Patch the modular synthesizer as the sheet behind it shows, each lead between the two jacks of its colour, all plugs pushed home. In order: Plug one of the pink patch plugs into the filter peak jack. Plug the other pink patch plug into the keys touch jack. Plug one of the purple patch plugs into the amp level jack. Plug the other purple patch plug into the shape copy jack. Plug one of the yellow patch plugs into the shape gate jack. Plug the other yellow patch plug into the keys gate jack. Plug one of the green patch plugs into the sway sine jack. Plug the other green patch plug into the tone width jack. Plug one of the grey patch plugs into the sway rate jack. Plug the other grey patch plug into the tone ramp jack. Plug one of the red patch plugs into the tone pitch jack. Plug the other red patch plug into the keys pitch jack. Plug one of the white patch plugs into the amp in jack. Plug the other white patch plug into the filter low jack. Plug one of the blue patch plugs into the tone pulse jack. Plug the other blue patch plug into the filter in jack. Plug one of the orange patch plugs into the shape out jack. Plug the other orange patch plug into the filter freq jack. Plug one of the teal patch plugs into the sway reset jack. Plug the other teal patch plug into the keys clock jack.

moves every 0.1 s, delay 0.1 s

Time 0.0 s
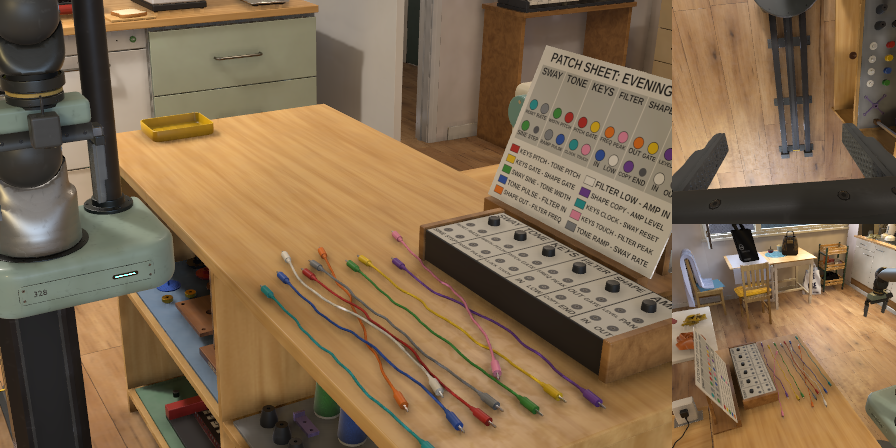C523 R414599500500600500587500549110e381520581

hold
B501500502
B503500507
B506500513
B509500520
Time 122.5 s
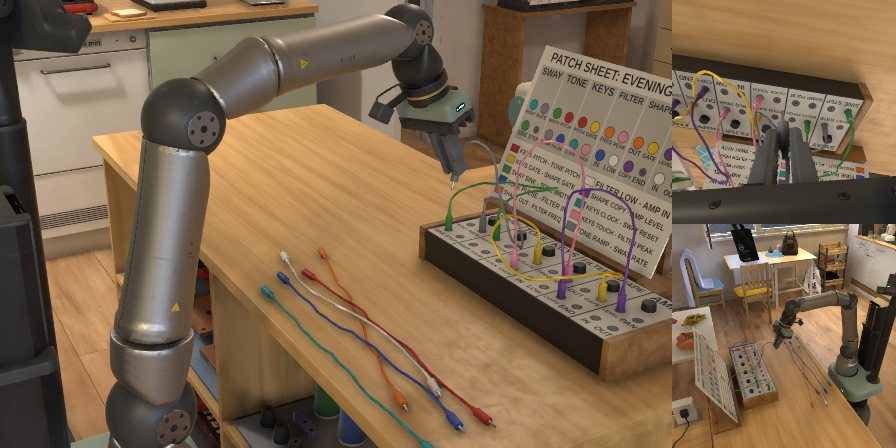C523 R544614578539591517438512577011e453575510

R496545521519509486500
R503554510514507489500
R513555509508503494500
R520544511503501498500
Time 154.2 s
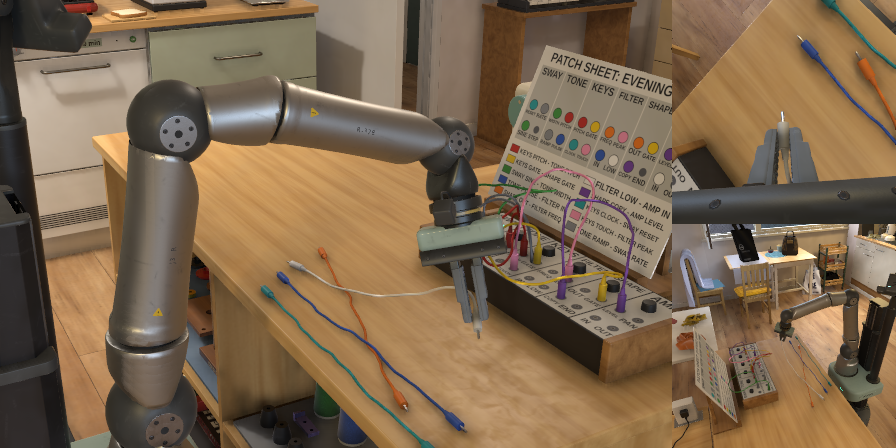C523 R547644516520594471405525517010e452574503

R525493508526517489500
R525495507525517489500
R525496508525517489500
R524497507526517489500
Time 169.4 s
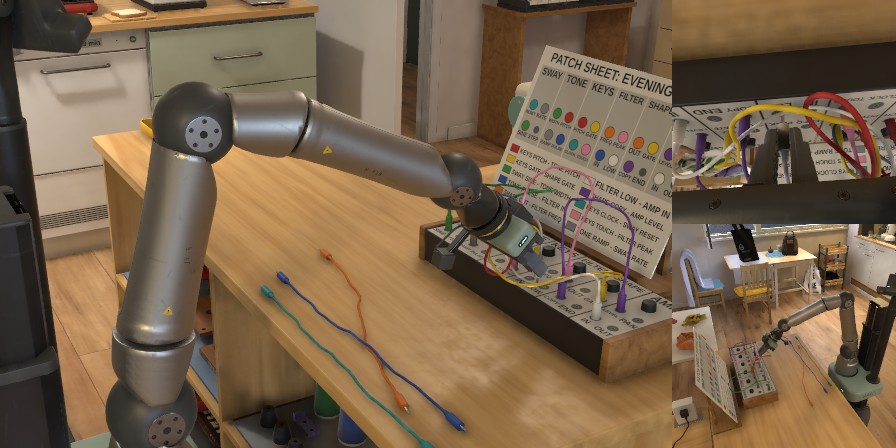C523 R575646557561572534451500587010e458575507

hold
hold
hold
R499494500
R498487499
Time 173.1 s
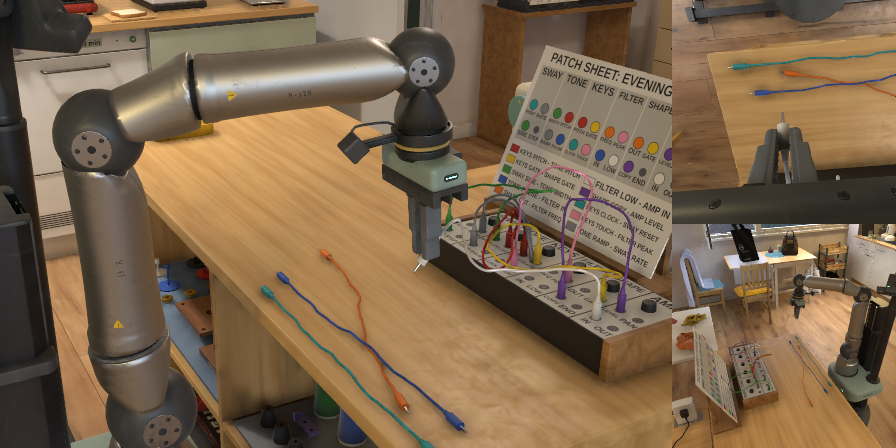C523 R527613496507600505452499587010e434573491

R523486466501500497500
R529477476502500494500
R531469491504500491500
R532465504506500489500
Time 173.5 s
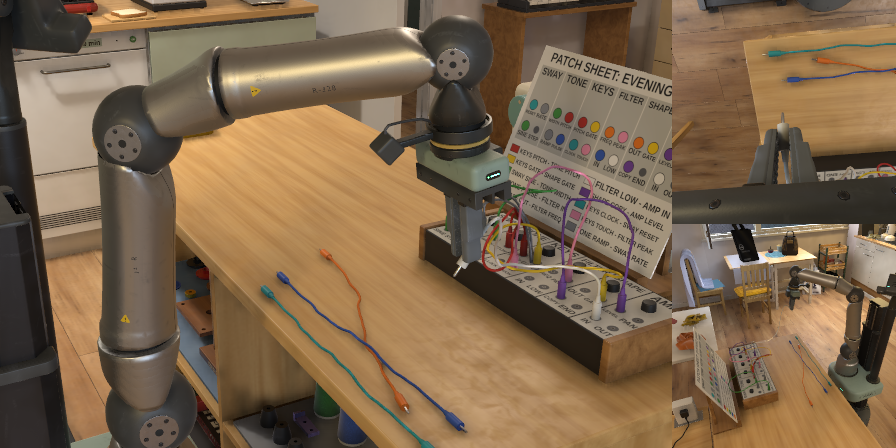C523 R538605483513599507451500587010e444573495

R531465513507500488500
R531467519507500487500
R530468524507500487500
R529471529507500487500
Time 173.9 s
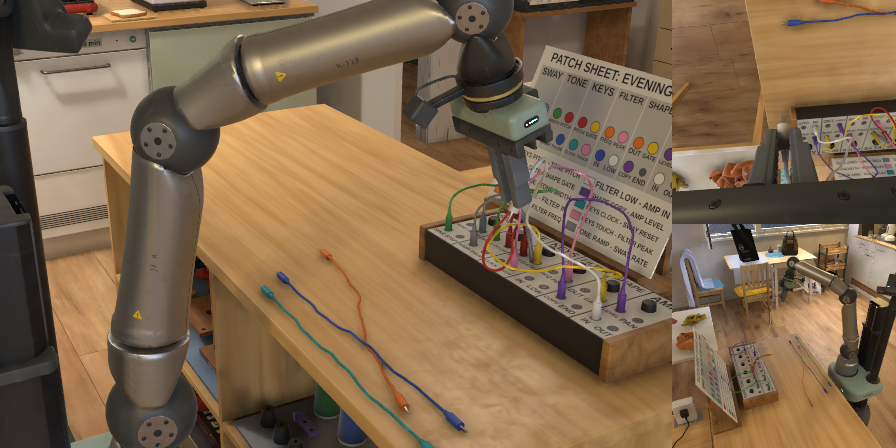C523 R552590489530594517451500587010e454574497

R529476533507500487500
R527479537507500487500
R525482540507500487500
R524485540507500488500
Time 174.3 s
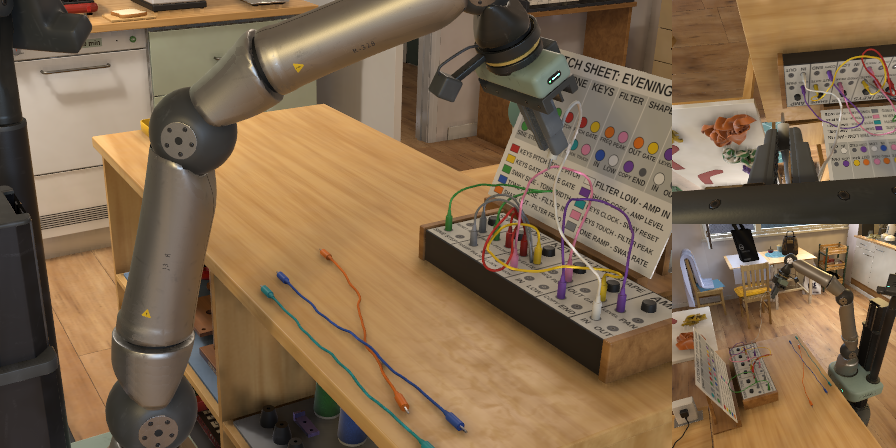C523 R564579504547584526451500587010e458575500

R522487538505500492500
R520489534503500496500
R515492525501500498500
R509495515
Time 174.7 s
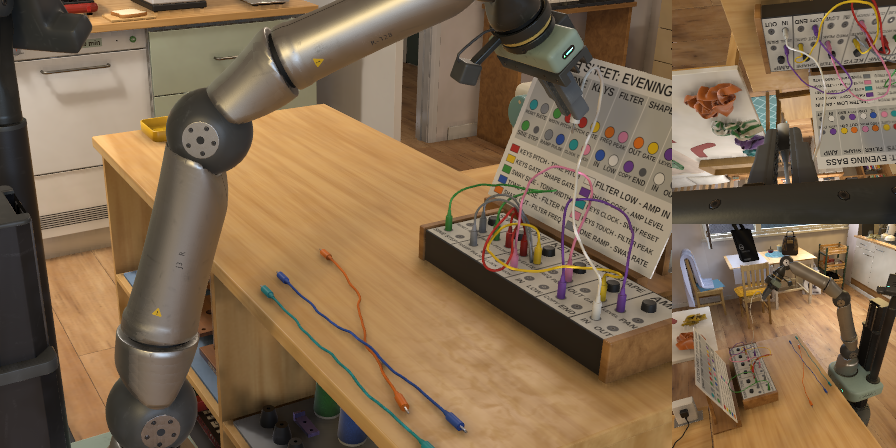C523 R573574520555577531451499587010e463576503

R504498507
hold
hold
hold
R497502505
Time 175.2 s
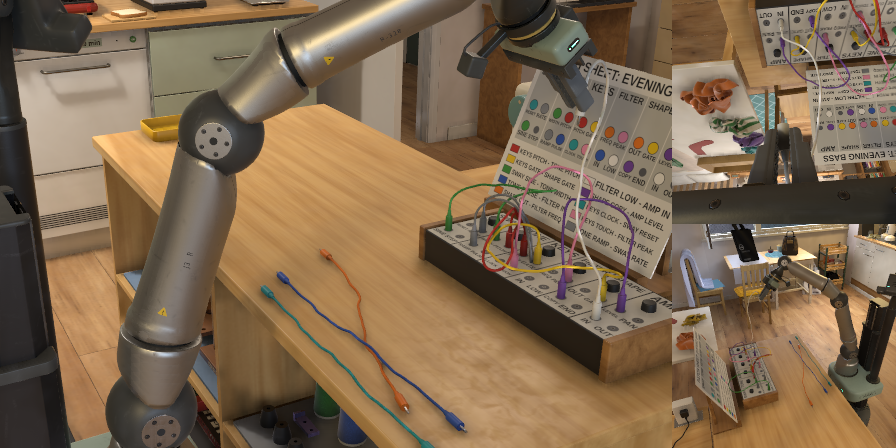C523 R574573522556577531451500587010e466577505

R492504513
R485507525500500499500
R480511536501500499500
R476513543501500498500
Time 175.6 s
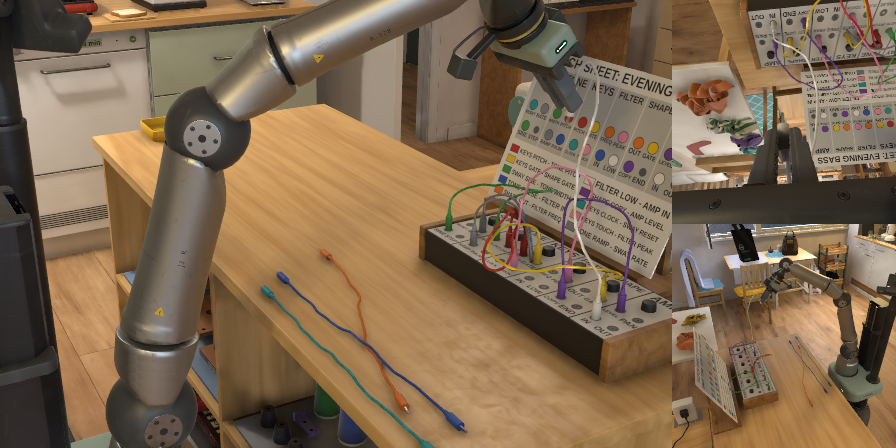C523 R571575528556577531451500587010e460576504

R474515546501500498500
R473515547501500498500
R474515547
R474517547501500499500
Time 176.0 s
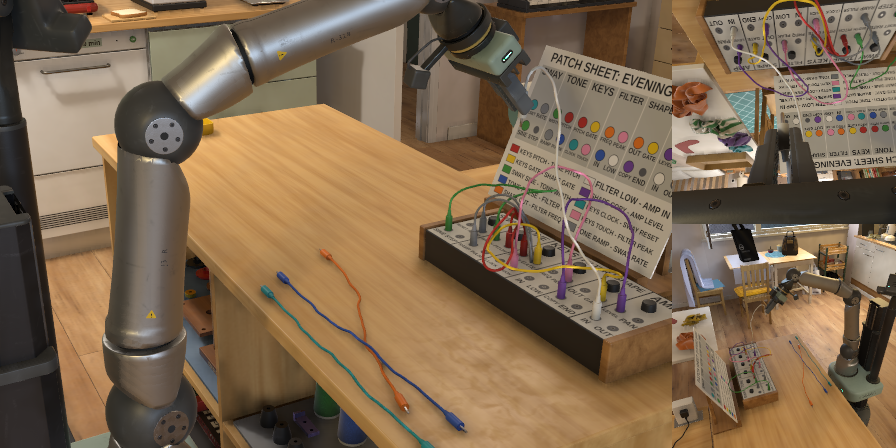C523 R560581548558574532452500587010e448573501

R477522545501500498500
R486533535501500498500
R497544524501500498500
R509550509
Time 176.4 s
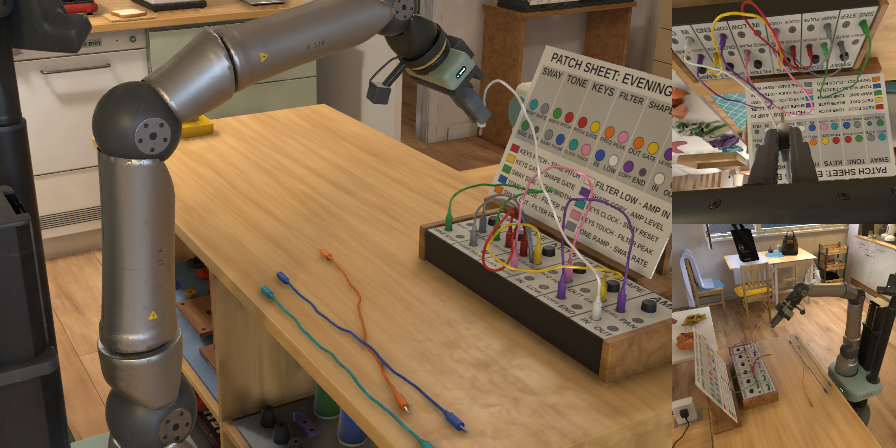C523 R551592567560573533452500588010e443573499

R517551496501499500500
R524548485
R528543479
R532538475
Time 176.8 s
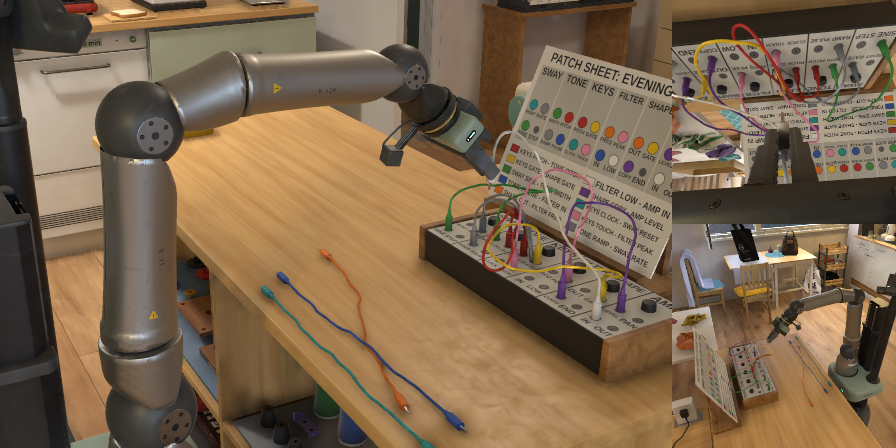C523 R557614566561572534451499587010e444573500

R533536473
R526539479
R518542487
R513535496
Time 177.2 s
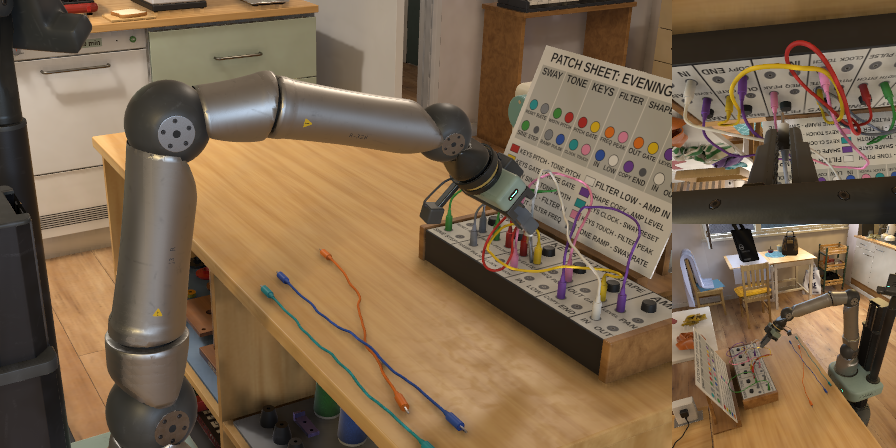C523 R570631556561572535451499587010e452574504

R511526503
R509519506
R508513505e509503511
R505506503
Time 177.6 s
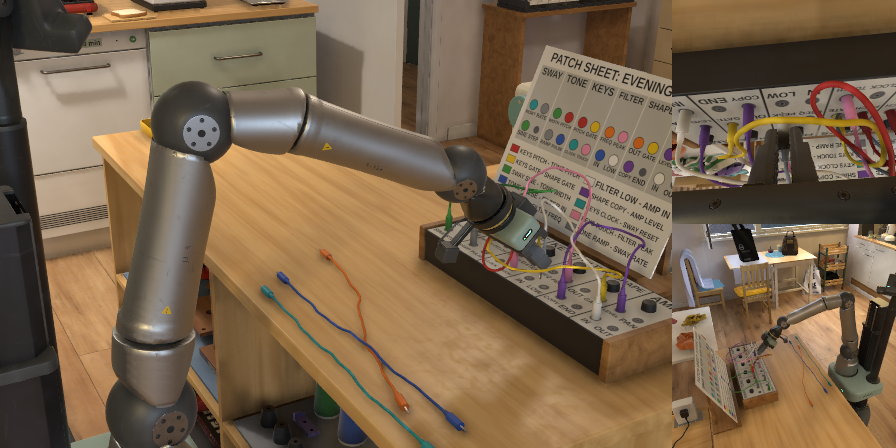C523 R576644556561572534451500587010e458575508

hold
hold
hold
hold
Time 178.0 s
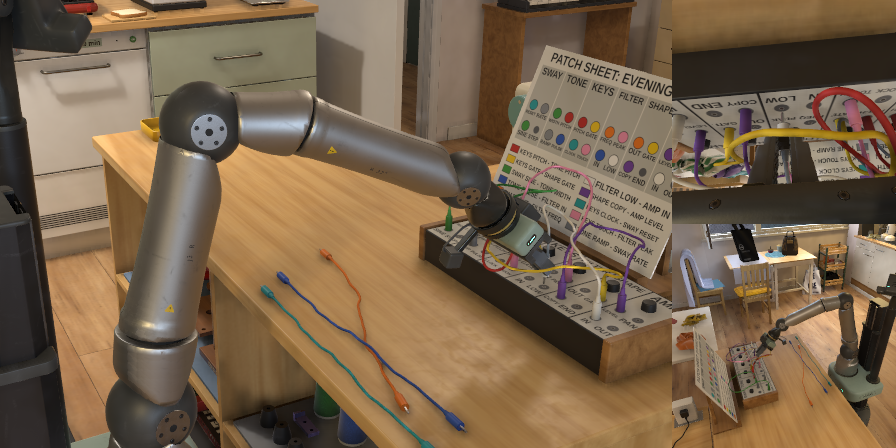C523 R577645557561572534451499587010e459576510

R500502500
R500504499
R500506499
R500505500
R500505501
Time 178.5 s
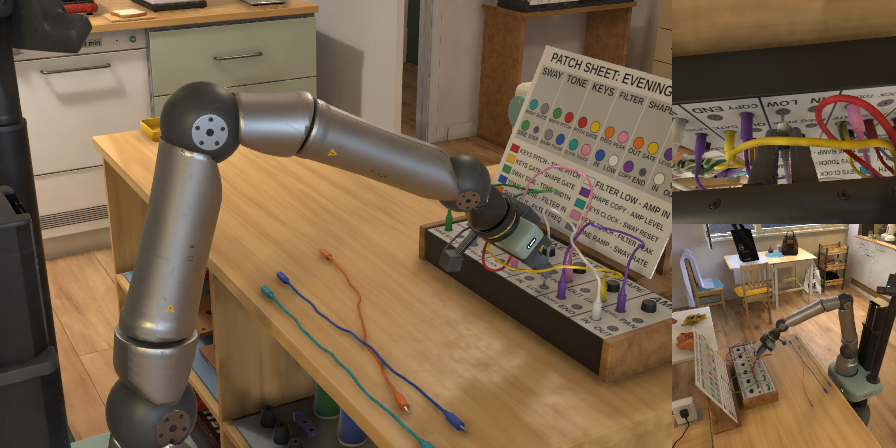C523 R577647557561572534451500587010e460576510

R500506500
hold
R500504500
hold
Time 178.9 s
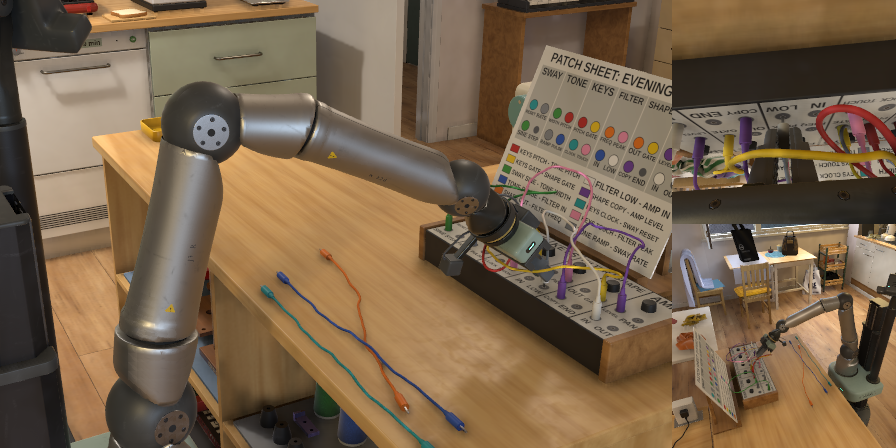C523 R577648557561571535451499587010e460576511

hold
hold
hold
R500506500
R500510500
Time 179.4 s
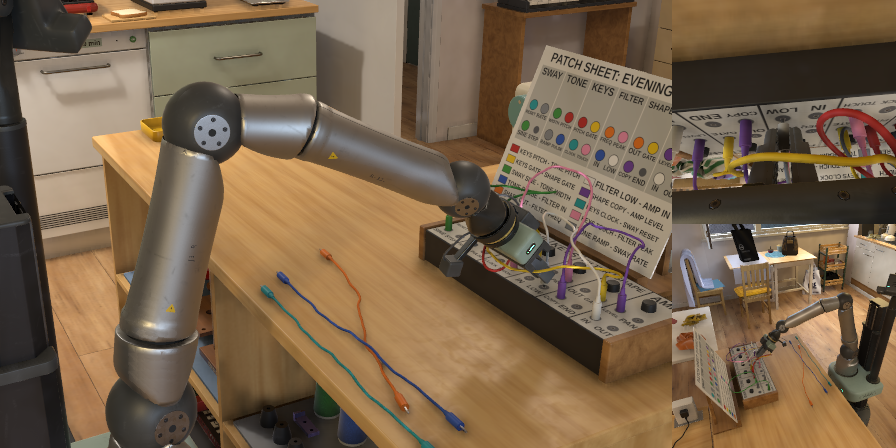C523 R577648557561571534451500587010e460576511

R500513500
R500515500
hold
hold
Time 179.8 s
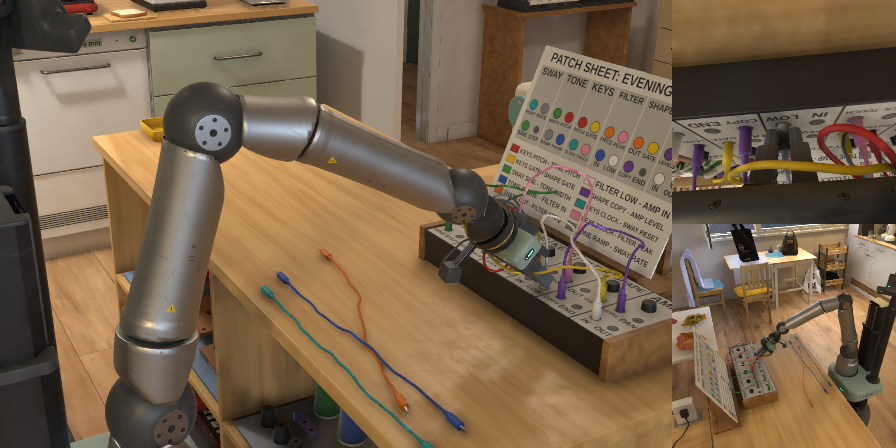C523 R577650557562570535451500587011e461576511

hold
hold
R500506500
R500503500499500502510
R500502500499500502508
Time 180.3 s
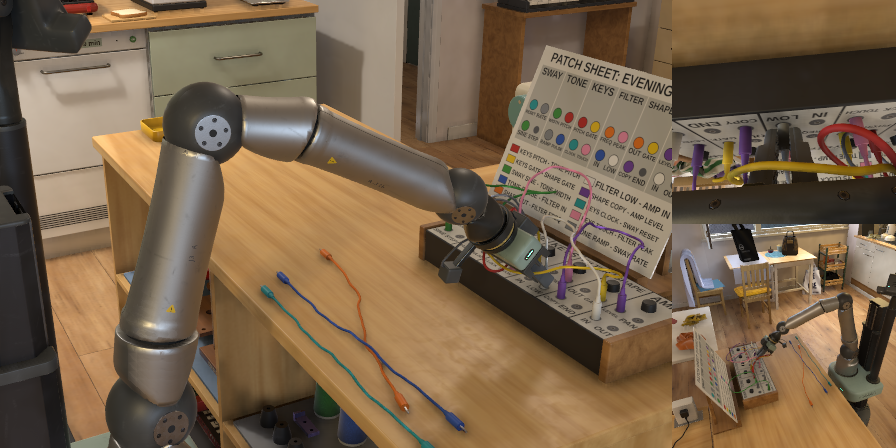C523 R577650557562570535451500587010e460576511

hold
hold
R499499499
R495495497
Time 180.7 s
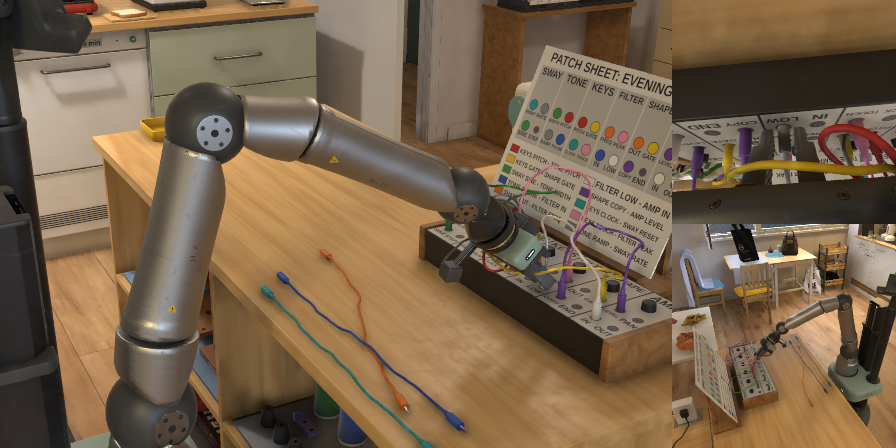C523 R577651557561571534451499587019e461576511

R490488495
R483479491
R476472487
R468463483
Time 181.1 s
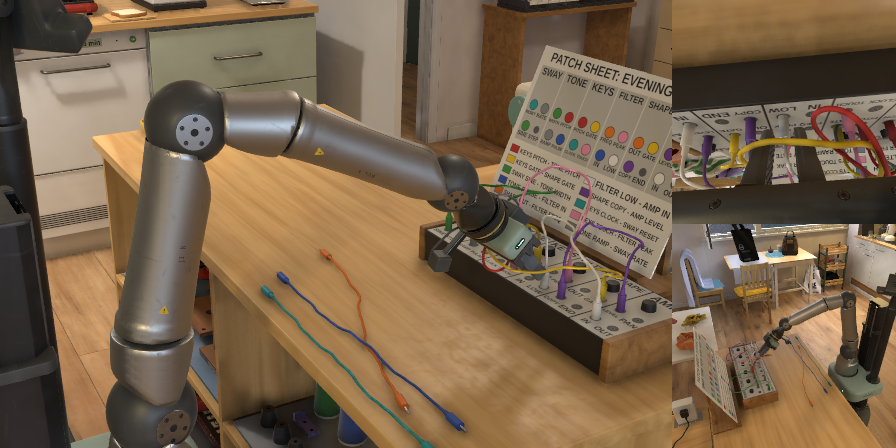C523 R571644554561571534451499587019e455575507

R462459481
R455462486501503503500
R451471494502506508500
R456486503504511515500
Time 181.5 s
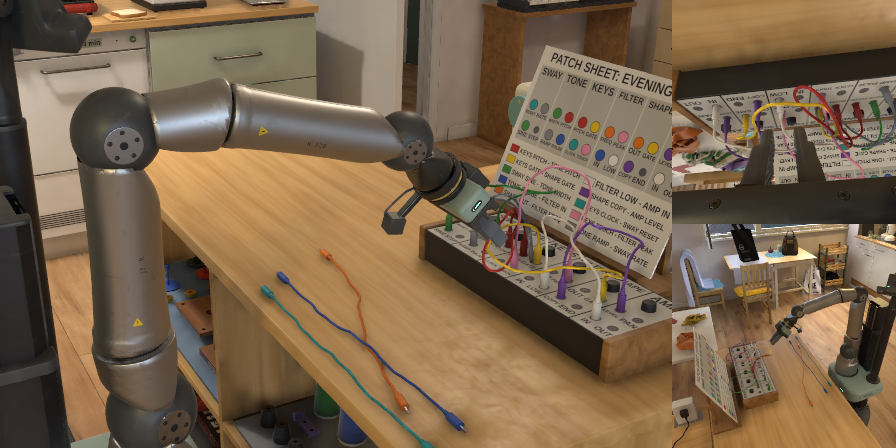C523 R553627547560573534454497589019e438573493

R463499511507516522500
R468508516508519525500
R469510517508519525500
R470512517508519525500
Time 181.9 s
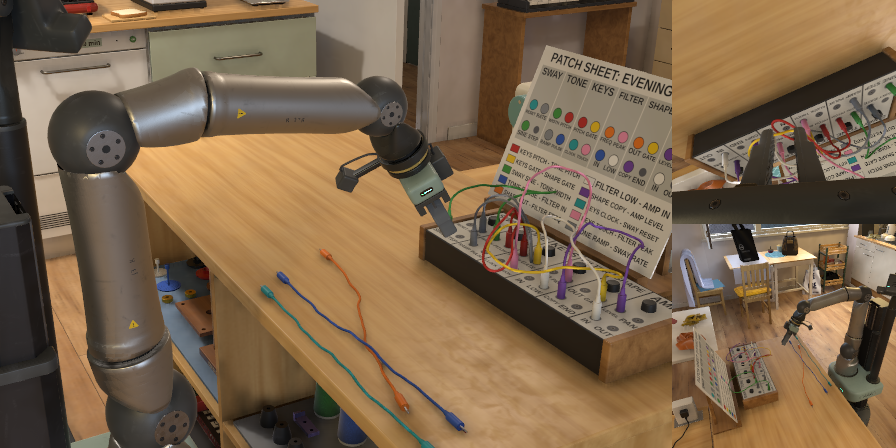C523 R537627552542586529481477595019e433574490

R470513516508518525503
R469514515508518525500
R469513516508518525500
R468513516508518524500
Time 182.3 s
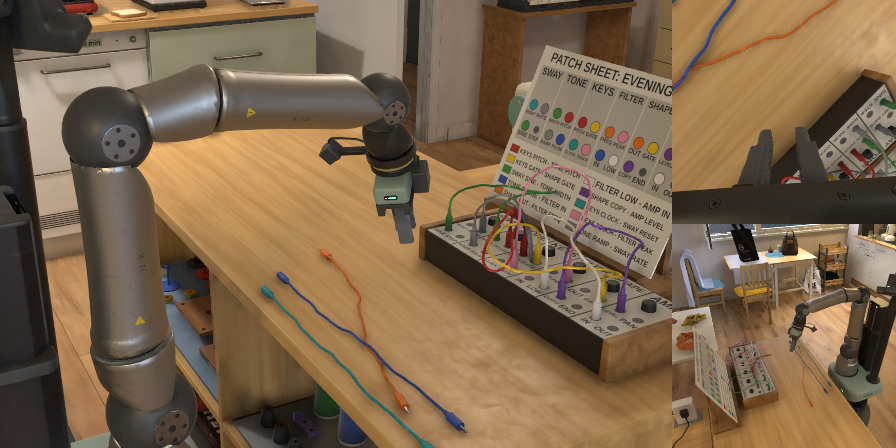C523 R524633558517594531519466592022e436573493

R467514515508518524500
R466514514508519525500
R467513515508518524500
R466514515508518524500
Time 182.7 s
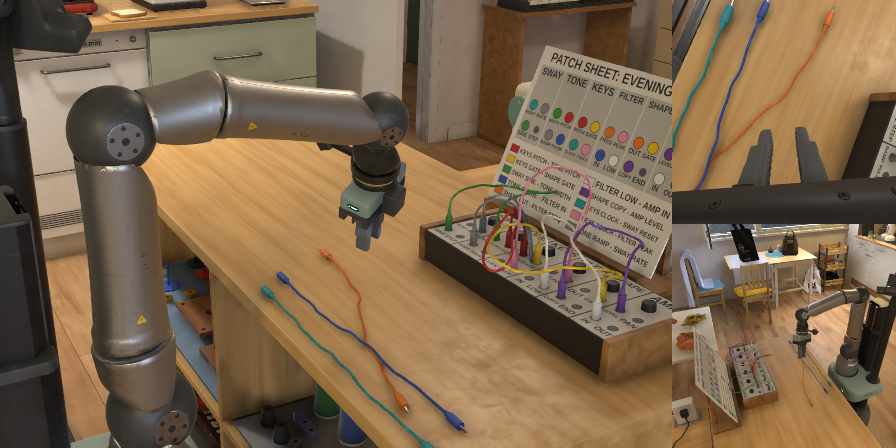C523 R509639565492591541556470577022e437573494

R465514515508518524500
R465514515508518523500
R465516516508517523500
R467522518507515519500
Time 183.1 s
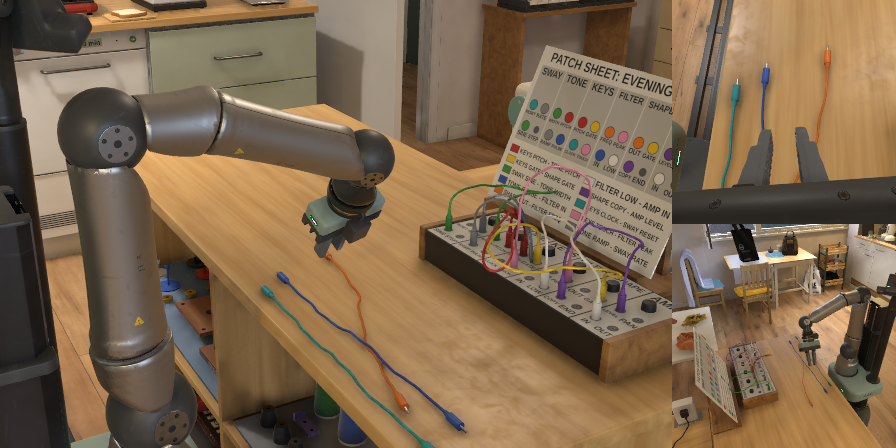C523 R493645571475579556583487555022e435573493

R470526519505511514500
R479523514503506508500
R491517509
R497509504
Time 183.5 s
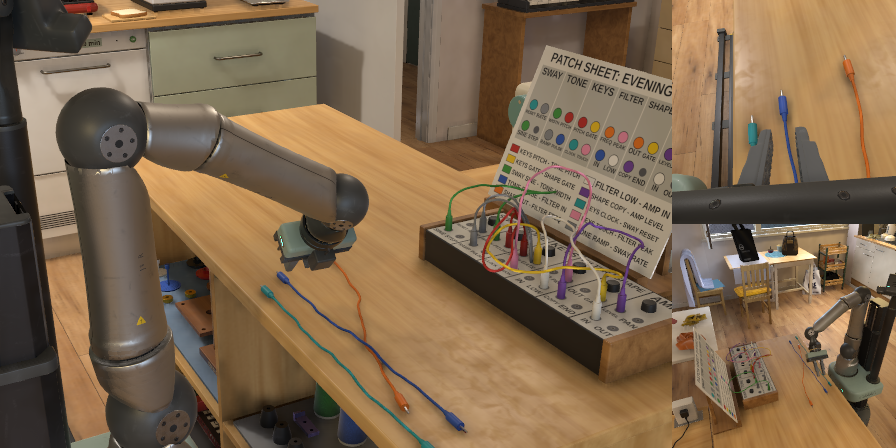C523 R482655578470570564591500542022e434573492

R499503501
hold
hold
R499502503
R497504507
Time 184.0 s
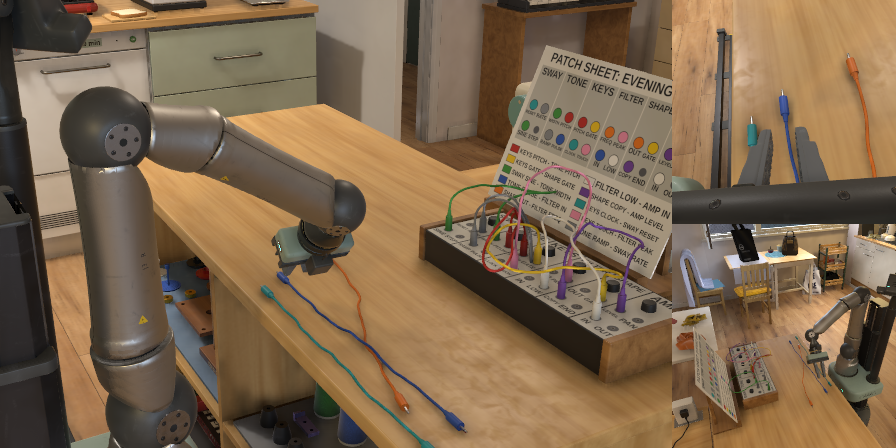C523 R482656579470570564591500542022e435573493

R493507513500499500500
R491510518500498500500
R491513520500498500500
R492513519500498500500
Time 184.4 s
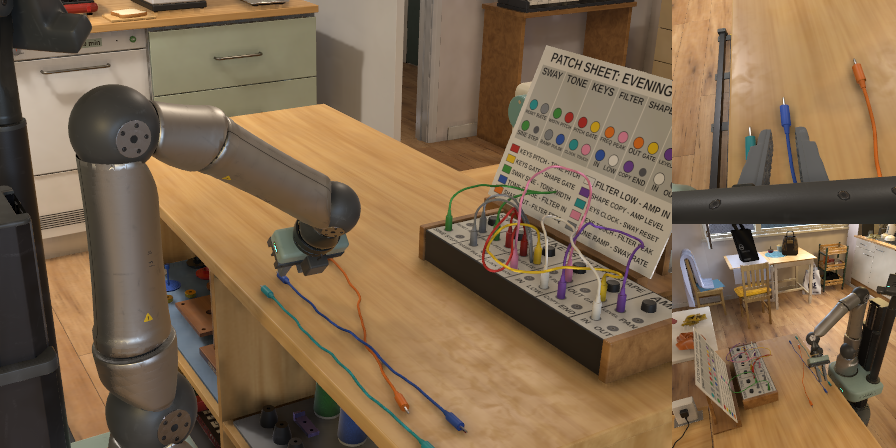C523 R479659584469570564590500544022e438573496

R493512513
R496511508
R498509505500500500500
R499507503
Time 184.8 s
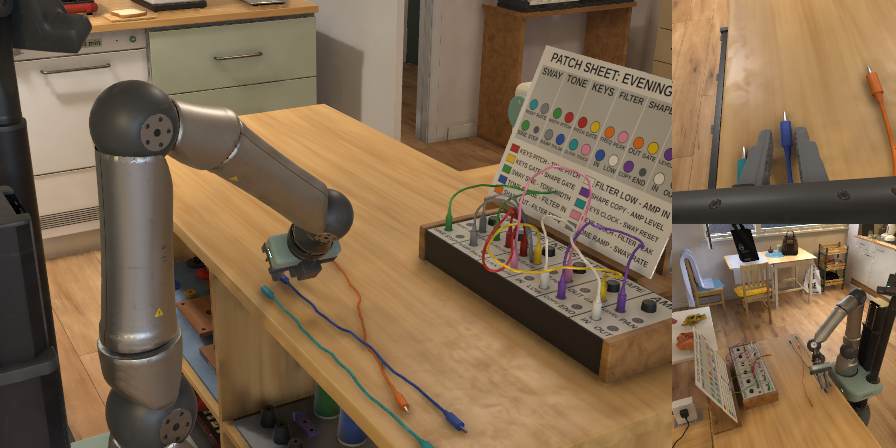C523 R476665590468571563589500545022e442573500

R499504501
hold
hold
R500501500500500500479
hold
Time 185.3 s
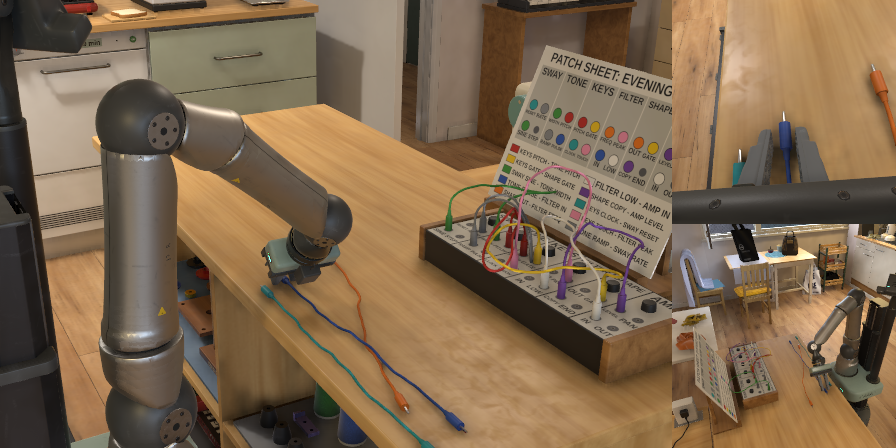C523 R476667591467570563589500546021e443573502

hold
hold
hold
R499501500
hold
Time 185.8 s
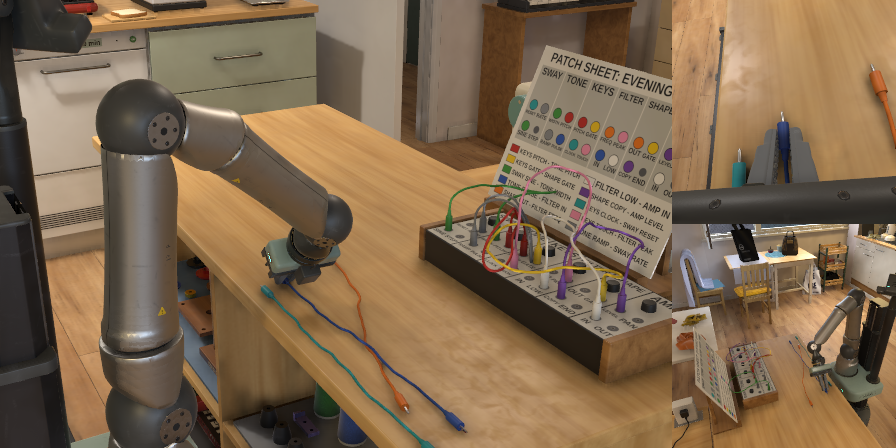C523 R476667591468570563589500546011e443573502

hold
R500496500
R500488500
R504475500499498498500
R510461499498495494500
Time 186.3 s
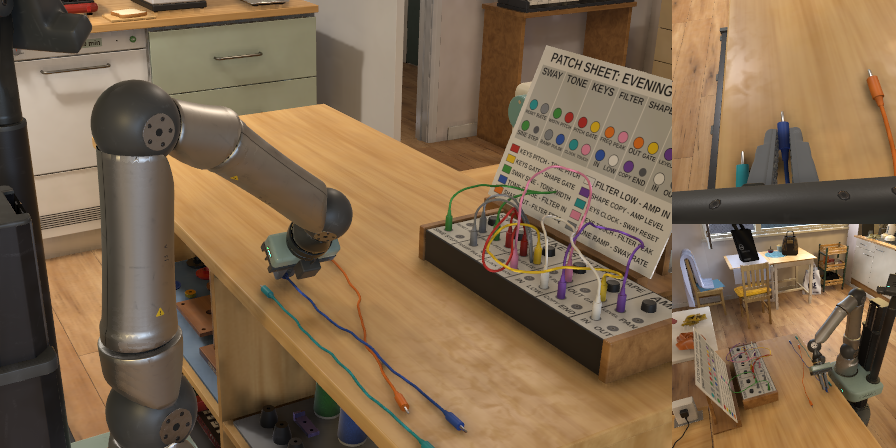C523 R476663591467571563589500546011e442573500

R517456499496491489500
R524459499495487482500
R531465499493483478500
R535471498493482476500
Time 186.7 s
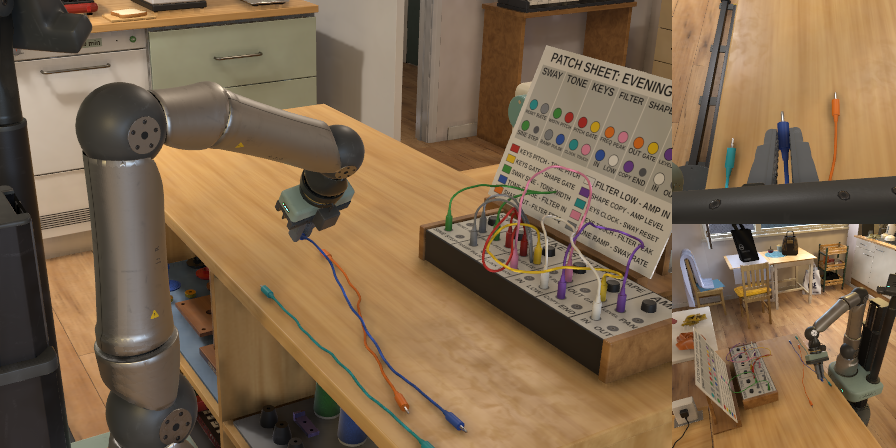C523 R485645591474581553579485560011e439573497

R539478498493482475500
R540482498492482475500
R540486498492481475500
R540486498492481475500
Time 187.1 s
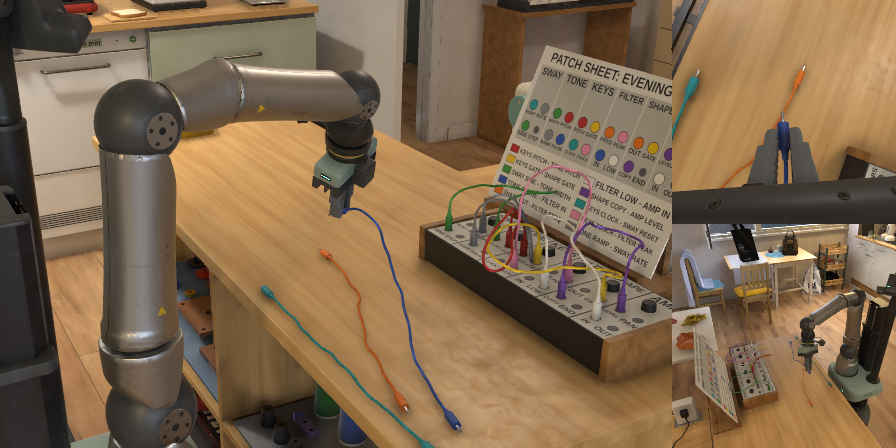C523 R502635590494592538549469581011e443573501

R539487498492482475500
R539488498493481475500
R538488498493481474500
R538488497492481474500
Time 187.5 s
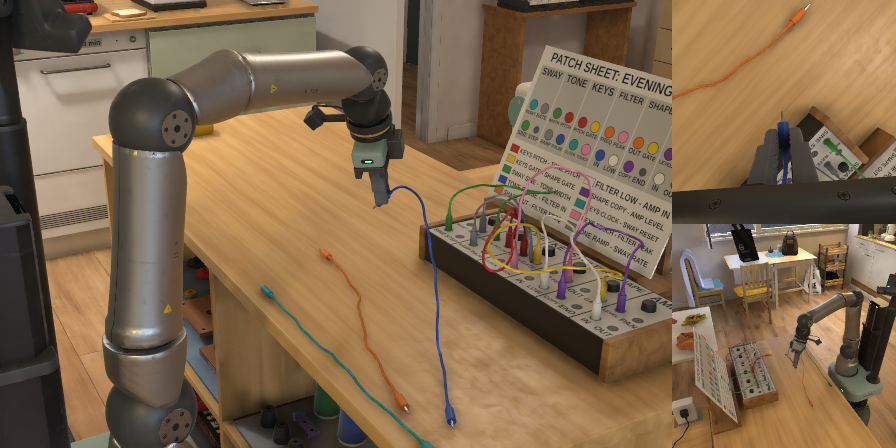C523 R520629589520593530511468594011e446574505

R537489497492481474500
R537493496493481474500
R536501495493481475500
R534511494493482475500
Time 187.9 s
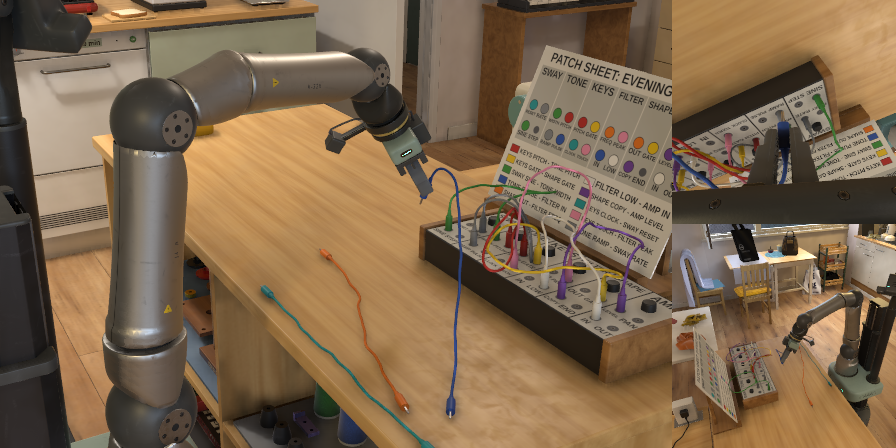C523 R536626587547583530472482594011e446574505

R532525493494485479500
R530539493496490487500
R528541498498495493500
R525529505
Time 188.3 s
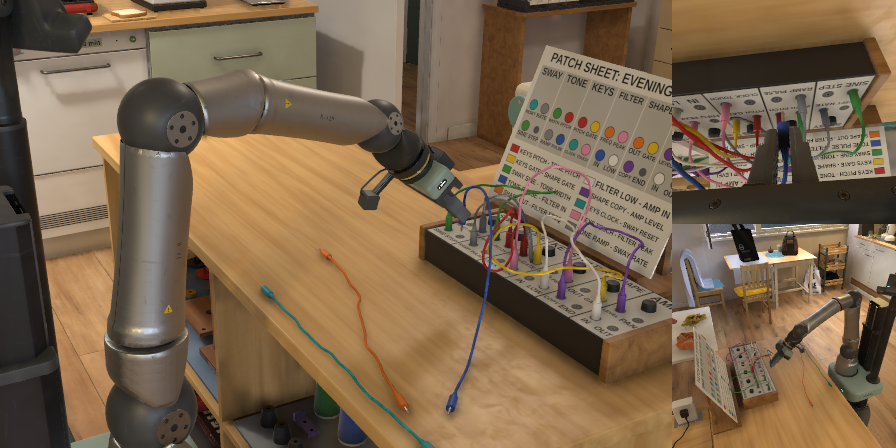C523 R550638585561572534452500588011e448574506

R521516508
R517509508
R511505505
R505502502
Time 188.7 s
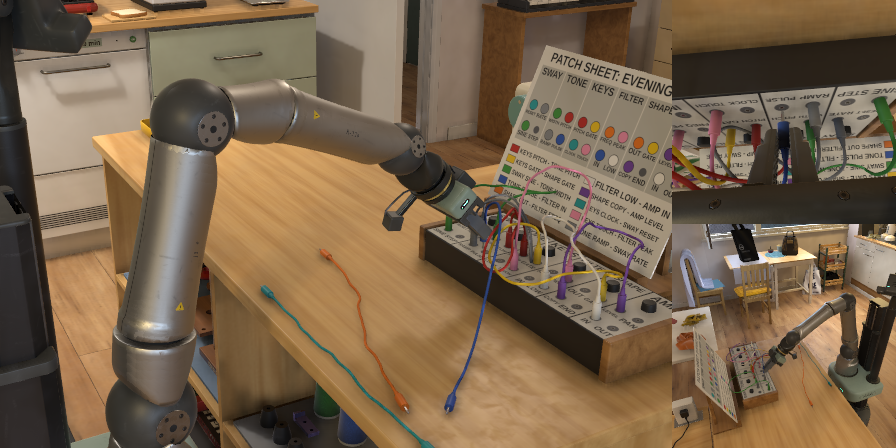C523 R559645588561571534451500587011e456576512

hold
hold
hold
hold
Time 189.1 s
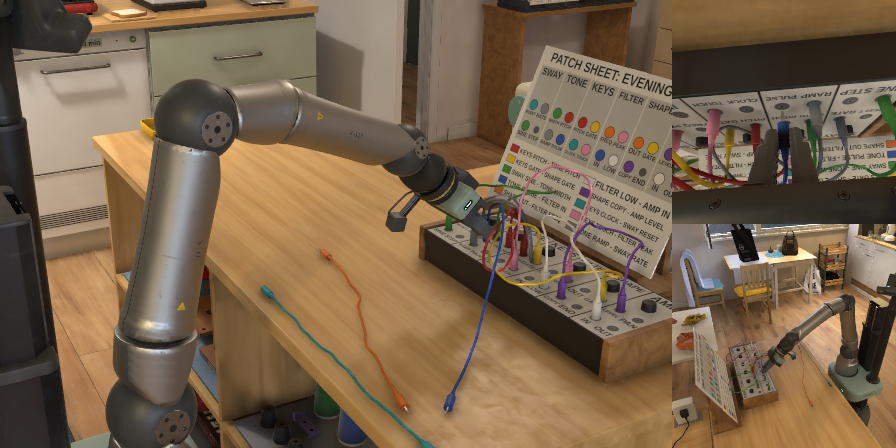C523 R560645589562571534451500587011e457576513

hold
R500503500
R500505500
R500505500
R500504500
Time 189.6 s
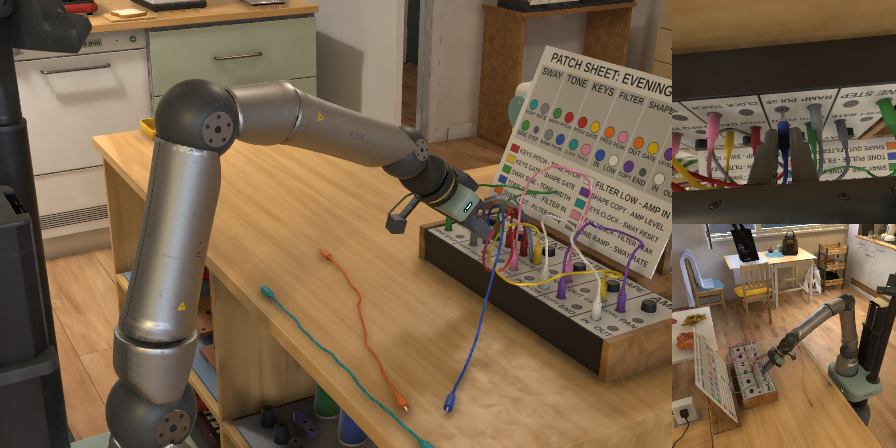C523 R560646589561571534451500587011e458576513

R500505500
R499506500
hold
hold
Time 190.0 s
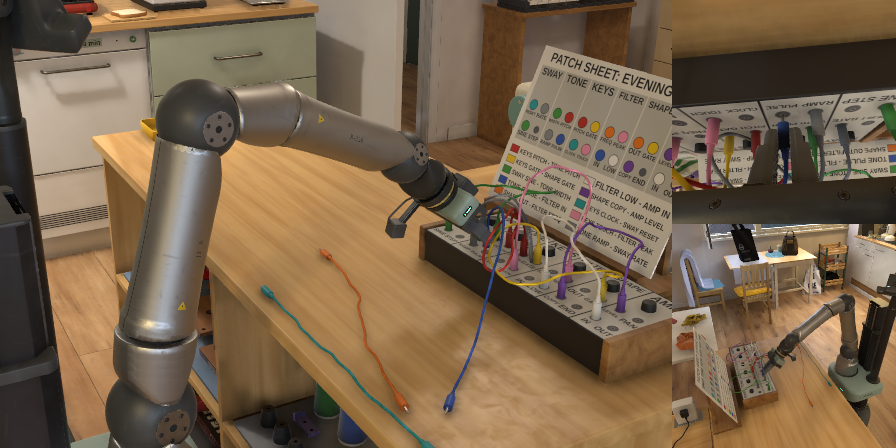C523 R560647589562571534451500587011e458576514

hold
R500508500
R500513500
R499513500
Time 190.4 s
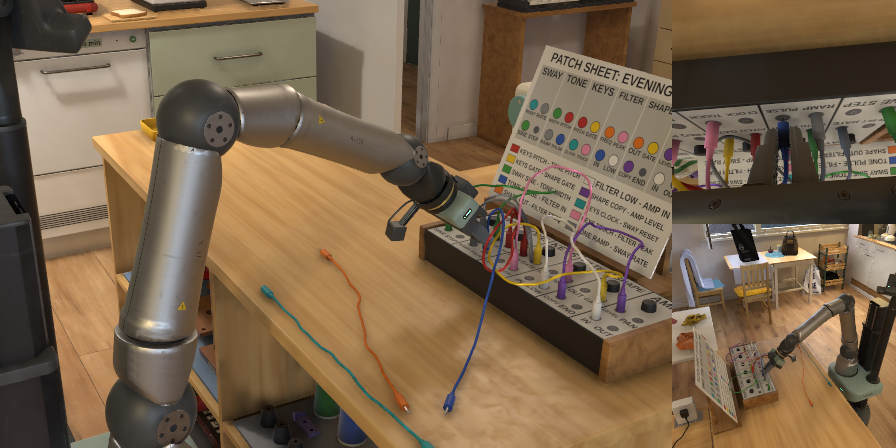C523 R560648589562570535451500587011e458576514

R499515500
hold
hold
hold
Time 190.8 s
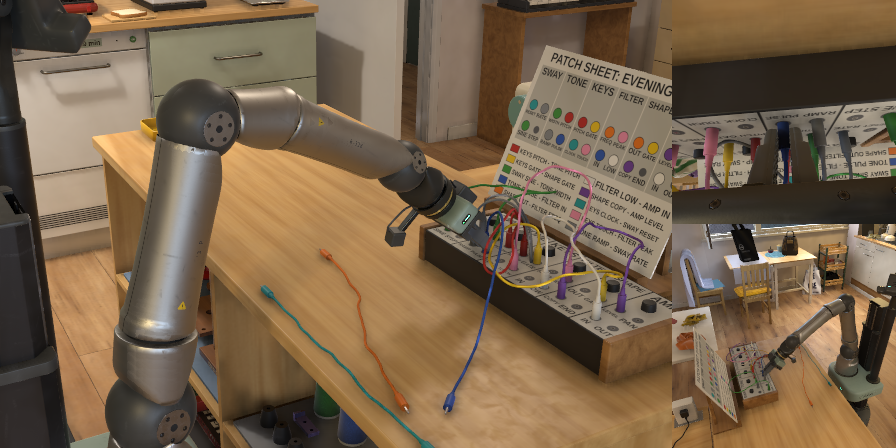C523 R560650589563569535451500587011e458576514

R500506500
R499503500499500503510
R499502500499500502507
hold
hold
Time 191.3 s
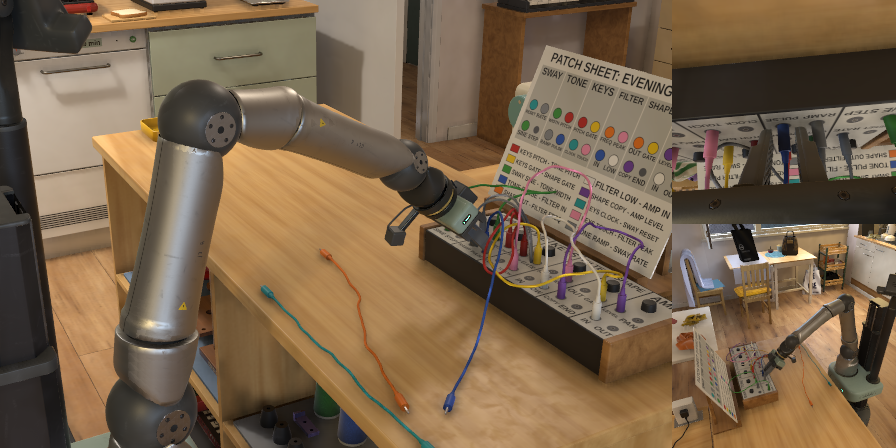C523 R559650589562571535451500587020e458576514

R500498500
R496494498
R490488494
R481479490
